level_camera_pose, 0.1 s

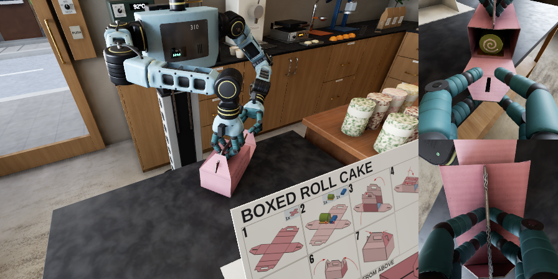R 40 431 525, -1 100 0, 87 1 -49, 0, tips 19 -7 129, 19 5 129, -19 7 129, -19 -6 129. L 126 469 692, -35 45 -82, -92 0 39, 14, tips 19 15 131, 19 -15 131, -19 -15 131, -19 15 131. Base. Camera 522, -2 59 81, 100 4 0
R510608381499600500587501451000t500500500i500500500m500500500r500500500 L532617423465545418408500539014t500500500i500500500m500500500r500500500 B500500500

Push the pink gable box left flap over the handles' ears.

R510608381500600500587500452000t500515492i500476484m500474483r500525484 L531616423465545418408499539014t500499500
